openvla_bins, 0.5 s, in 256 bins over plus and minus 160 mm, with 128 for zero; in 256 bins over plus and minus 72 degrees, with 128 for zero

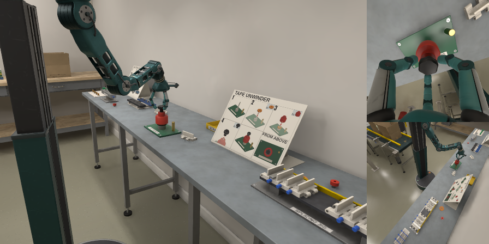R -128 -91 1537, 0 95 30, -38 28 -88, 49, tips 0 -33 153, 28 16 153, -28 16 153. Base. Camera 517, 0 -95 -30

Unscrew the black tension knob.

128 128 128 128 121 126 48 128 132 128 125 127 128 132 125 129 128 128 128
